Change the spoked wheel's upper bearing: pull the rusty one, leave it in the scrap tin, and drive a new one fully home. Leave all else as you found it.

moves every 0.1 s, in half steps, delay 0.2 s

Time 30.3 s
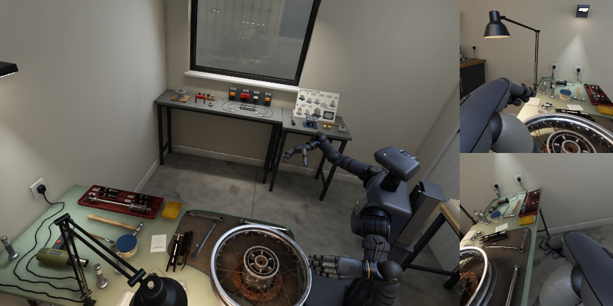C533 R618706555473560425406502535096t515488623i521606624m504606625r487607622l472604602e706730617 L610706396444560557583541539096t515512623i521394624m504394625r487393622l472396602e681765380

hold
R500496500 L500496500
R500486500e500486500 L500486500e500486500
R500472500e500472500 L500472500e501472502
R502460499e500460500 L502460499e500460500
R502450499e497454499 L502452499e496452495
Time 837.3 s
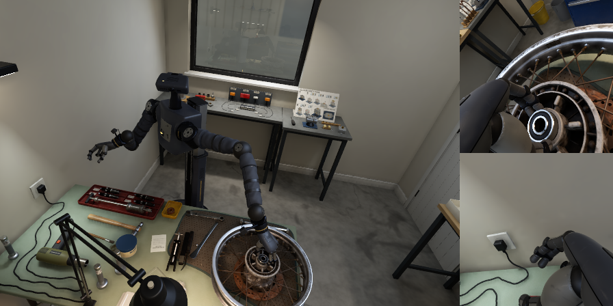C533 R330729548474557422405500532047t515516624i524577625m506578625r490540566l479539560e351755636 L567755426497600499428499569040t515481624i523426626m507426625r490457556l478458551e534669513

L498502501i499513497m499510497
hold
hold
hold
L500502500t502481496
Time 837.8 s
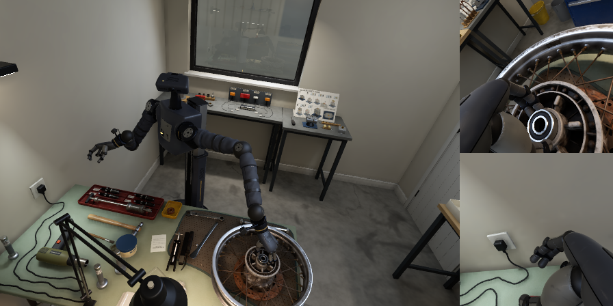C533 R330729548474557422405500532047t515516624i524577625m506578625r490540566l479539560e351755636 L567755426497600499428499569040t515481624i523426626m506426625r490457556l478458551e534669513

hold
L498504501
hold
hold
L500502500
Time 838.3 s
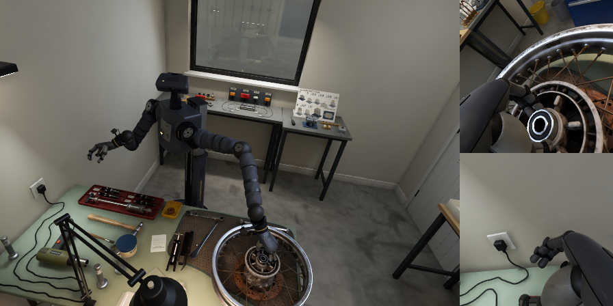C533 R330729548474557422405500532047t515516624i524577625m506578625r490540566l479539560e351755636 L567755426497600499428499569040t515481624i524426625m506427625r490457556l478458551e534669513

L500500500
L500498500
L500500500t501485497i499510498m500508498
Lt500495499i500503499m500503499
Lt500501500i500499500m500499500
Lt500502500i500498500m500498500
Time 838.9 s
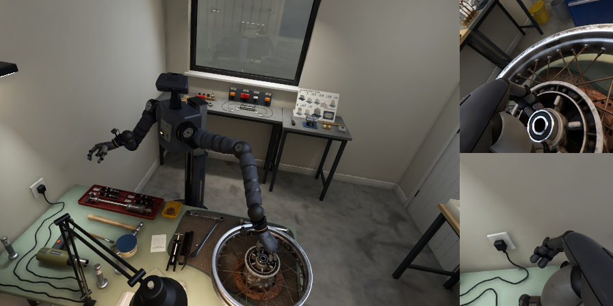C533 R330729548474557422405500532047t515516624i524577625m506578625r490540566l479539560e351755636 L567755426497600499428499569040t515481624i524426625m506427625r490457556l478458551e534669513

Li500498500m500498500
hold
hold
hold
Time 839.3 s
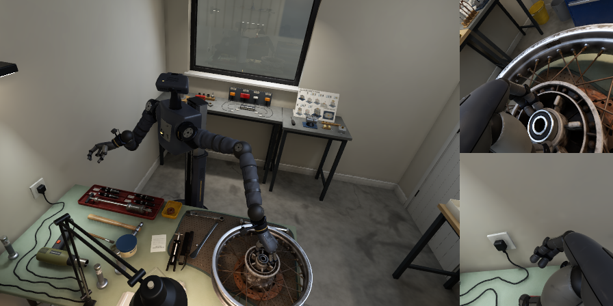C533 R330729548474557422405500532047t515516624i524577625m506578625r490540566l479539560e351755636 L567755426497600499428499569044t515484624i524424625m506424625r490457556l478458551e534669513

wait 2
Lt500507500i500493500m500492500r500502502l500501501
Lm500491500r500502506l501502505
Lt500505500m500494500r500500505l500501504
Lr500501504l500501503
Lr500500502l500500502
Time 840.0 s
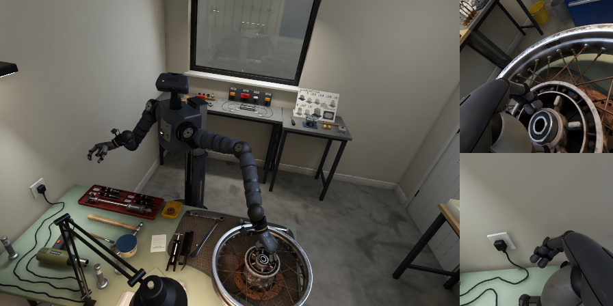C533 R330729548474557422405500532047t515516624i524577625m506578625r490540566l479539560e351755636 L567755426497600499428499569055t515488624i524418625m506418625r490459558l478459552e534669513

Lr500500502
L500498500r500500502
L500494500r500500502l500500502
L501488502r500500502
L501484502498504501500r500500502
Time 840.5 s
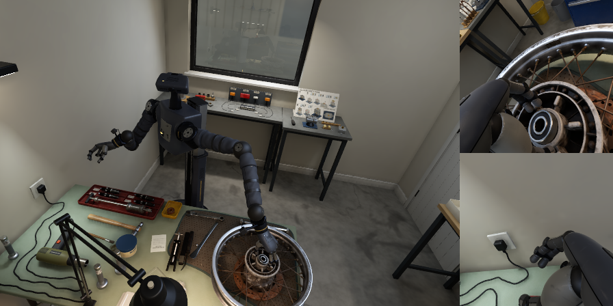C533 R330729548474557422405500532047t515516624i524577625m506578625r490540566l479539560e351755636 L567755426497600499428499569058t515490624i524416625m506416625r490459563l478460557e534669513

L503480501499510503500l501500501
L502480499499520503500
L502484499497530505500
L504490501496538508500l500501501
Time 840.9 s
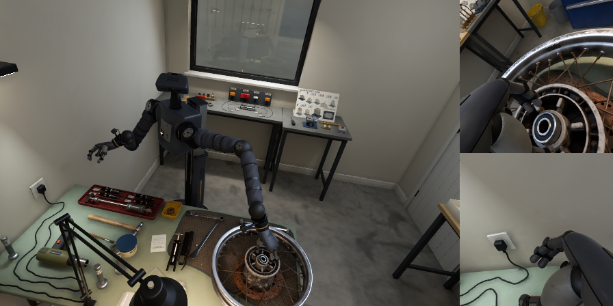C533 R330729548474557422405500532047t515516624i524577625m506578625r490540566l479539560e351755636 L567752427497600498430499572058t515490624i524416625m506416625r490459565l478460558e535668515

L504494501497544509500
L506494500496548508500
L506496500496552508500
L504498501496552508500
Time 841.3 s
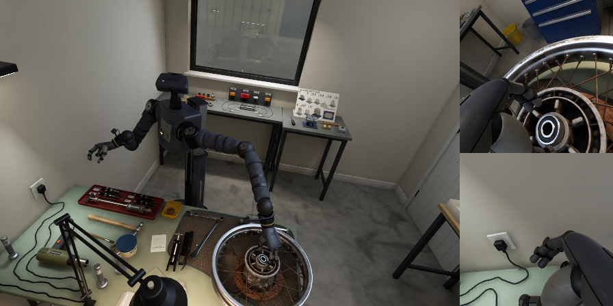C533 R330729548474557422405500532047t515516624i524577625m506578625r490540566l479539560e351755636 L568749426491600498452497588058t515490624i524416625m506416625r490459566l478461559e540674521

L502498499496548508500
L502496499496540508500
L501496497497532505500
L500498500499522503500
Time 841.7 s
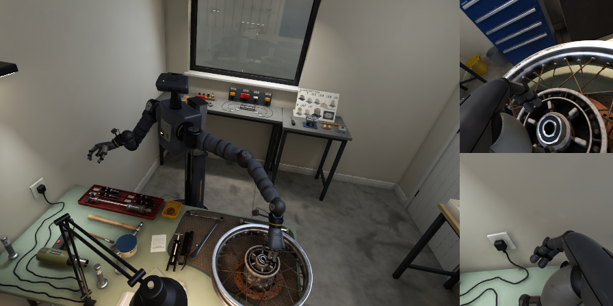C533 R330729548474557422405500532047t515516624i524577625m506578625r490540566l479539560e351755636 L569749427484599500488498599058t515490624i524416625m506416625r490459566l478461560e540688520

L500498500498512501500
L503498501
hold
hold
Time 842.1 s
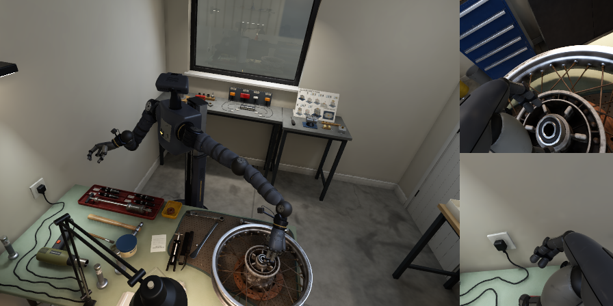C533 R330729547474557422405500532047t515516624i524577625m506578625r490540566l479539560e351755636 L569749426481598501506500600058t515490624i524416625m506416625r490459566l478461560e534692511

hold
hold
L498502501t500499500i500501500
L498506501499498496500t501494500i499503500m500503500
L498510501498498494500t500498500i500502500m500502500
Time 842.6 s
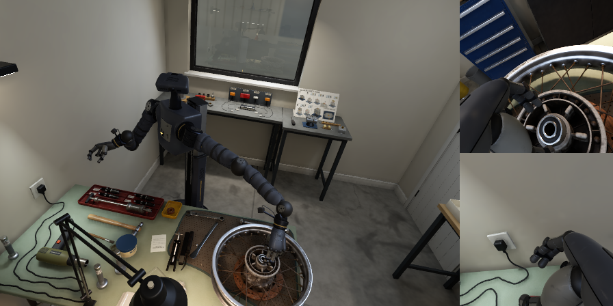C533 R330729548474557422405500532047t515516624i524577625m506578625r490540566l479539560e351755636 L569748426481598501506500600058t515490624i524416625m506416625r490459566l478461560e534692511

L496512501497498492500t500494500i500503500m500503499l501500499
L494516500497498491500t500502500i500501500m500501500l501500500
L496518501497498492500t500502500i499500500
L496516501498498494500i500499500m500499500
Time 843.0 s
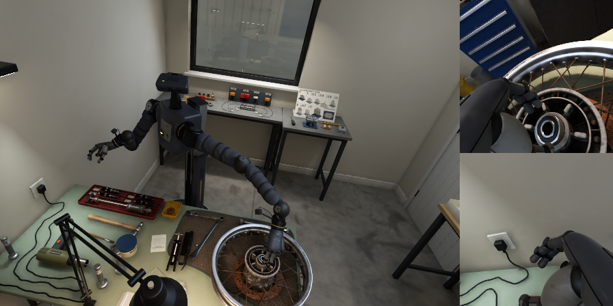C533 R330729548474557422405500532047t515516624i524577625m506578625r490540566l479539560e351755636 L568751426486599499505501600051t515485624i524419625m506419625r490459565l479461559e537692516

L497514499
L500512500
L500508500
L500506500
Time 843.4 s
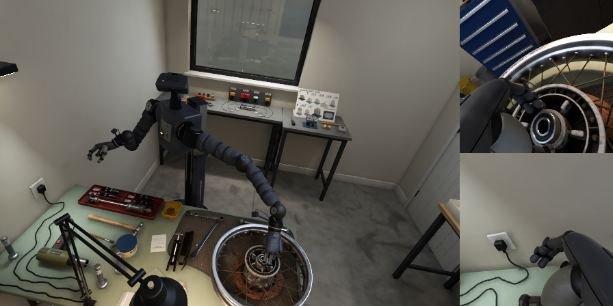C533 R330729548474557422405500532047t515516624i524577625m506578625r490540566l479539560e351755636 L568755426489599498504502600054t515488624i524419625m506419625r490459566l479461559e539693519

hold
hold
L498500501
hold
hold
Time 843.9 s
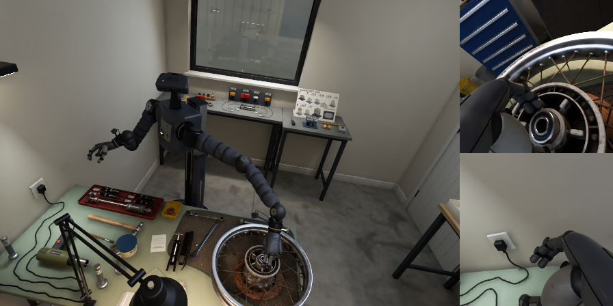C533 R330729548474557422405500532047t515516624i524577625m506578625r490540566l479539560e351755636 L568756426489599498504502600054t515488624i524419625m506418625r490459566l479461559e539693518

Lt500495500i500504500m500504500
Lt500494500i500505500m500510500
Li500505500m500505500
Lt500496500i500505500m500504500
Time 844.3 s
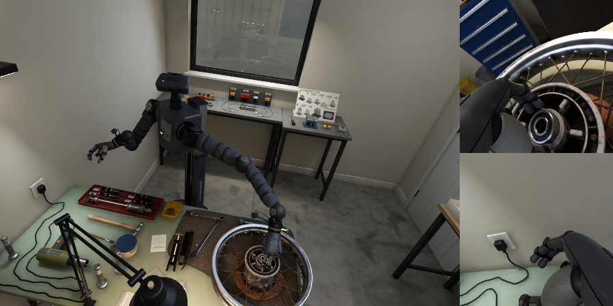C533 R330729548474557422405500532047t515516624i524577625m506578625r490540566l479539560e351755636 L568756426489599498504502600050t515486624i524421625m506420625r490459566l479461559e539693519

Lt500501500i500505500m500499500
Lt500496500i500501500m500502500
Lt501493499i499501499m500504499r500500498l500499498
Lt501490499i499503499m500505499r500500497l500500498
Lm500506499l500500497
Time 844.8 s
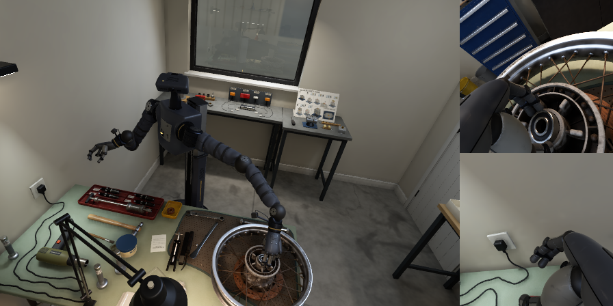C533 R330729548474557422405500532047t515516624i524577625m506578625r490540566l479539560e351755636 L568756426489599498504502600044t515484624i524426625m506424625r490459566l479461559e539693519

Lt500490499i500505500r500500497l500500498
Lt500489498i500506499m500505499r500500497l501500498
Lt501487498i500506499m500506499l501499498
Lt501486498i499507499r500499497l500499498
